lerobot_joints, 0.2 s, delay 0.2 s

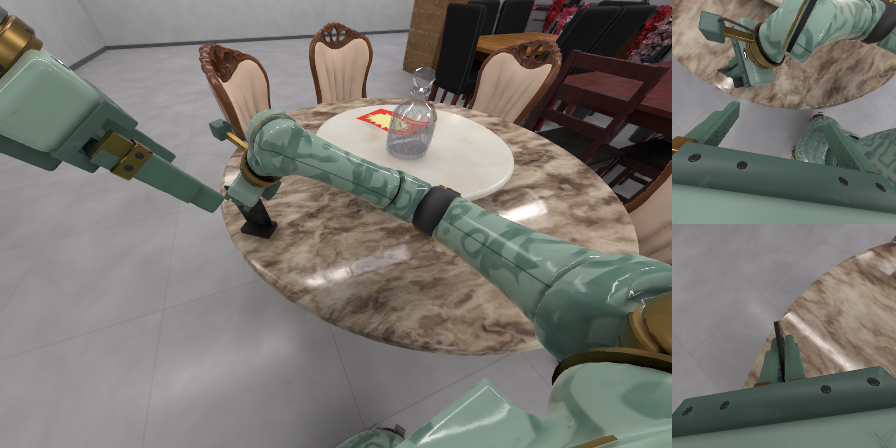R joints 81 20 -54 100 75 -95 40, 653 -16 108, 54 40 -74, 73 -66 17, 4. L joints 132 32 -80 109 -96 91 -14, 490 23 278, 17 -44 -88, -93 -36 0, 110. Torso joints 150. Camera 230 -36 420, 61 -31 -73, -45 -89 0
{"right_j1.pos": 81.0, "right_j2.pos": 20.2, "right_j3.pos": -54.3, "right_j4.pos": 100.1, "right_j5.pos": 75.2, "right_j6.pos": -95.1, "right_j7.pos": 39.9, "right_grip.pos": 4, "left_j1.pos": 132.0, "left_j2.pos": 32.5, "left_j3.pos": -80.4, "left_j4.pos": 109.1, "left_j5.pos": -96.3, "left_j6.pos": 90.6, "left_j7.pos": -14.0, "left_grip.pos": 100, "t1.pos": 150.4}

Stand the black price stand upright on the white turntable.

{"right_j1.pos": 83.2, "right_j2.pos": 21.3, "right_j3.pos": -53.3, "right_j4.pos": 100.2, "right_j5.pos": 78.4, "right_j6.pos": -97.0, "right_j7.pos": 40.4, "right_grip.pos": 0, "left_j1.pos": 132.0, "left_j2.pos": 32.4, "left_j3.pos": -80.4, "left_j4.pos": 109.1, "left_j5.pos": -96.3, "left_j6.pos": 90.6, "left_j7.pos": -14.0, "left_grip.pos": 100, "t1.pos": 150.5}
